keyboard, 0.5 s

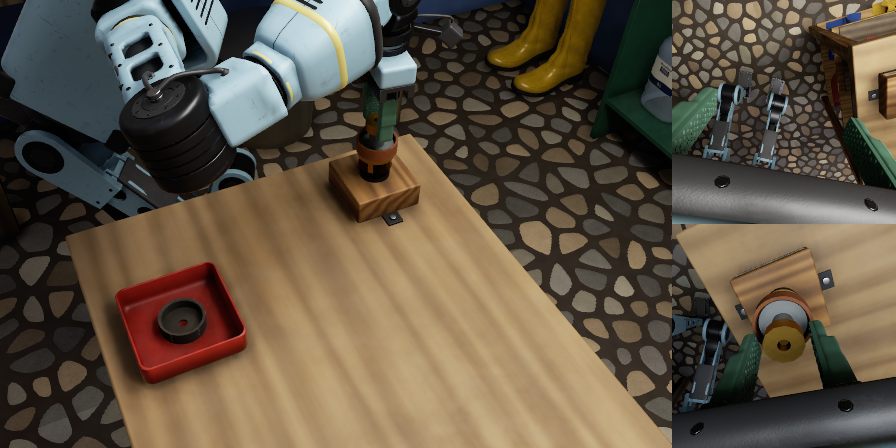R 69 648 822, 0 100 -1, 31 -1 -95, 43. L 94 519 1097, 0 100 0, -4 0 -100, 110. Camera 782, 1 72 70, 100 -2 0

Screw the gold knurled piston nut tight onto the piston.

R> x43
